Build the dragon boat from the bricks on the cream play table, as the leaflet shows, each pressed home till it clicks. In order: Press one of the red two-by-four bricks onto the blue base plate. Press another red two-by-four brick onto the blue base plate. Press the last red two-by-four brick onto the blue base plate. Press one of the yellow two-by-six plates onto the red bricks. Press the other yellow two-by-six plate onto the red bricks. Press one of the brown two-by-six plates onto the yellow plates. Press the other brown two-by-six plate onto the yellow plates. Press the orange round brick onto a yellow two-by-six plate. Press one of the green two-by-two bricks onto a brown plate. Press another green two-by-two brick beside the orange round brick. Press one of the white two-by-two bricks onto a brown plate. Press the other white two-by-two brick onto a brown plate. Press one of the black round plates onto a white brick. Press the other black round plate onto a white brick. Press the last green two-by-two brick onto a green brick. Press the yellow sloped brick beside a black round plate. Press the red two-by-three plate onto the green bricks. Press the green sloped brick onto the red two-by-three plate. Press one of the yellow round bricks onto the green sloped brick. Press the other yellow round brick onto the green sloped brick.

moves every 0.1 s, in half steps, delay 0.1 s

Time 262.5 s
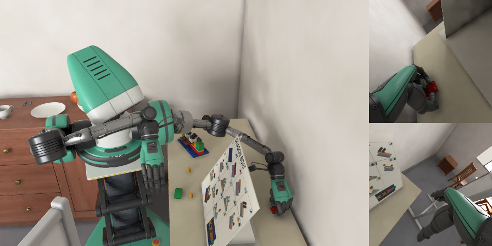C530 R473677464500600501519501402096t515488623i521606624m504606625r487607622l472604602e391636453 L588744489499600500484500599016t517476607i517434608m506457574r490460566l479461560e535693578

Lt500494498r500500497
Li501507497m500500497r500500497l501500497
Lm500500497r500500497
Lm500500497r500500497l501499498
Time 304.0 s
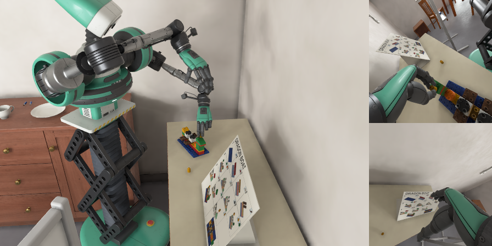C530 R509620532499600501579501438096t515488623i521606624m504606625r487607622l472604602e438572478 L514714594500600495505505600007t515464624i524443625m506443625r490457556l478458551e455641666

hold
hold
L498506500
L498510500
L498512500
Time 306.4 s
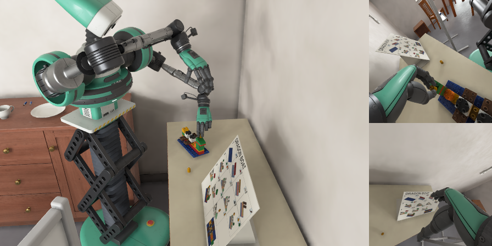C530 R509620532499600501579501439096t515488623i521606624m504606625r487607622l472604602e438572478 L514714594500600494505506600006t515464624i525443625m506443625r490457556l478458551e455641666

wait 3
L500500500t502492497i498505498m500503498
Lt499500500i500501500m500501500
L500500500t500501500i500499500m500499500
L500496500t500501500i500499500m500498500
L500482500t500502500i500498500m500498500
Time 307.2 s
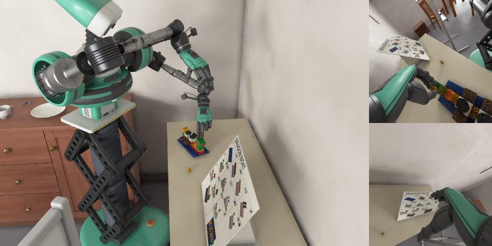C530 R509620532499600501579501438096t515488623i521606624m504606625r487607622l472604602e438572478 L514714594500600494505506600009t515466625i525442626m506442625r490457556l478458551e455641666

L496466496t500502500i500497500m500497500
L475466482502502500500t500508500i500492500m500492500r500501504l501502502
L451474463502508500500t500512500i499487500m500487500r500501503l500501503e499482510
L436490446502512502500r500502506l501502505
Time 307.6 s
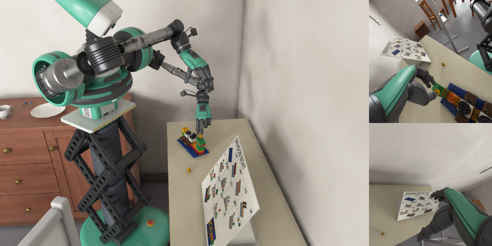C530 R509620532499600501579501439096t515488623i521606624m504606625r487607622l472604602e438572478 L512709592500600495506505600017t515470625i525438626m506437625r490458557l478458552e454640667

L430506435502514502500r500501504l500501504
L443512420502514500500
L460516408502514500500r500500502l500500502
L486522405502512500500r500500502e550556445
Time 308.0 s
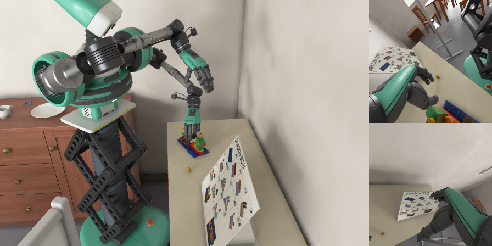C530 R509620532499600501579501438096t515488623i521606624m504606625r487607622l472604602e438572478 L498709575499600497517503599038t515479625i524427626m506427625r490459562l478460557e462641665

L504530406502512500500r500500502l501500502e537578427
L509548421502514500500r500500502e523576424
L506566443502514498500
L504570468500510498500
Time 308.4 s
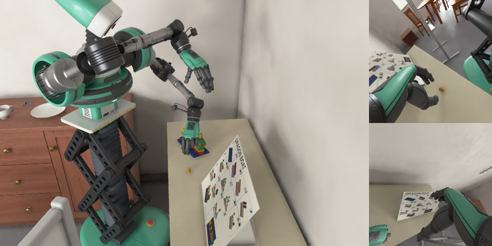C530 R509620532499600501579501438096t515488623i521606624m504606625r487607622l472604602e438572478 L498716558499600500526500597038t515480625i524427626m506427625r490459565l479460559e467653653

L501562486500506500500r500500501
L500544496500504500500
L500528500
L500514500
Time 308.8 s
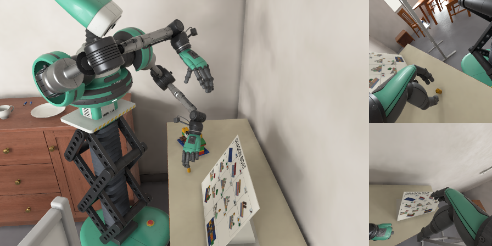C530 R509620532499600501579501438096t515488623i521606624m504606625r487607622l472604602e438572478 L498730554499600501532500595038t515480625i524427626m506426625r490459566l479460559e467660644

hold
hold
hold
hold
L502514500t500494500i500506500m500505500
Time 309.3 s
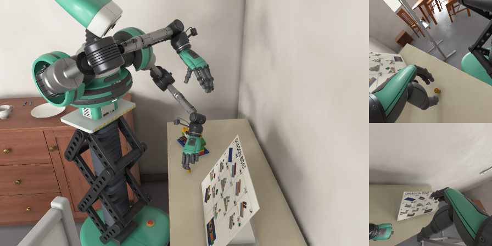C530 R509620532499600501579501438096t515488623i521606624m504606625r487607622l472604602e438572478 L498731554499600500531500595038t515480625i524427626m506426625r490459566l479460559e467660644

L502528500
L502532500t500494500i500506500m500505500
L500526500t500495500i500506500m500505500
L500516500t500495500i500506500m500505500
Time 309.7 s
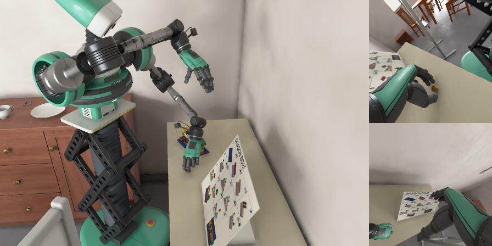C530 R509620532499600501579501438096t515488623i521606624m504606625r487607622l472604602e438572478 L499737554499600500531500595026t515473625i524434626m506432625r490459566l479460559e467662642

Lt500495500i500506500m500505500
Lt500495500i500506500m500505500
Lt500495500i500506500m500505500
Lt500495500i500507500m500505500
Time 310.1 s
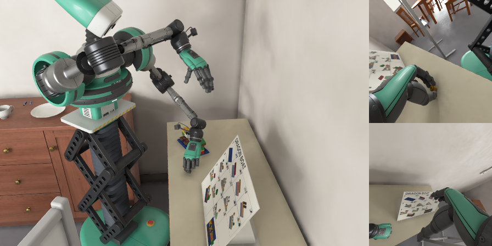C530 R509620532499600501579501438096t515488623i521606624m504606625r487607622l472604602e438572478 L499738553499600500531500595013t515467625i524441626m506439625r490459566l479460559e466663641

Lt500500499i500502499m500505500
Lt500500499m500505500
Lt501493498i499505498m500501499
Lt501486496i498508498m500502498r500500498l500500499
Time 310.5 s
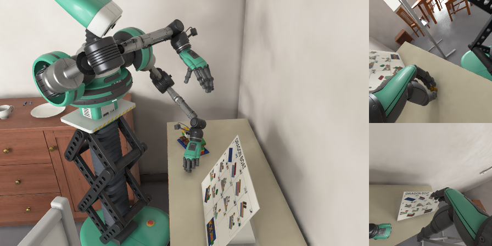C530 R509620532499600501579501438096t515488623i521606624m504606625r487607622l472604602e438572478 L499738554499600500531500595009t515468625i524444625m506443626r490459566l479460559e466663641

Lt501483495i498509498m500503497r500500497l500500497
Lt502485496m500505498r500500497
Lr500500497l501499498
Li498509497m500506497r500500497l501499498
